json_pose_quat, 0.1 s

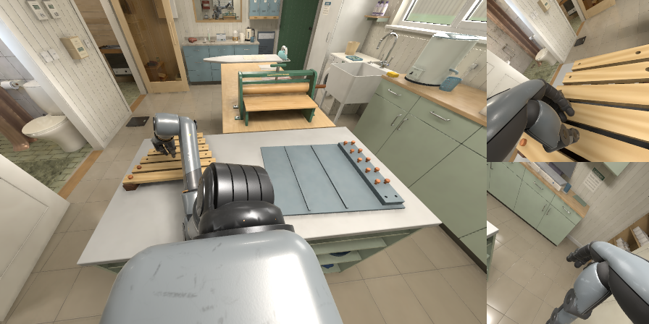R 585 -67 340, 0 0 -100, 100 0 0, 96, tips 17 -13 122, 29 106 123, 6 107 125, -18 107 121. L -199 661 105, 1 0 -100, 71 -70 0, 22, tips 17 -28 123, 25 -66 124, 6 -66 125, -13 -40 66. Base. Head 83 45. Camera 59 82 587, 9 70 -70, 99 -12 0
{"right": {"position": [0.585, -0.067, 0.340], "rotation": [0.001, 0.707, 0.707, 0.000], "gripper": 0.096, "thumb": [0.017, -0.013, 0.122], "index": [0.029, 0.106, 0.123], "middle": [0.006, 0.107, 0.125], "ring": [-0.018, 0.107, 0.121]}, "left": {"position": [-0.199, 0.661, 0.105], "rotation": [0.001, 0.923, 0.385, 0.004], "gripper": 0.022, "thumb": [0.017, -0.028, 0.123], "index": [0.025, -0.066, 0.124], "middle": [0.006, -0.066, 0.125], "ring": [-0.013, -0.040, 0.066]}, "base": [0.000, 0.000, 0.000], "head": [1.451, 0.781]}

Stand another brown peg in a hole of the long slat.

{"right": {"position": [0.586, -0.068, 0.339], "rotation": [0.000, 0.707, 0.707, 0.000]}, "left": {"position": [-0.145, 0.663, 0.106], "rotation": [0.003, 0.942, 0.334, 0.008], "thumb": [0.017, -0.028, 0.124], "index": [0.025, -0.066, 0.125]}, "base": [0.000, 0.000, 0.001]}
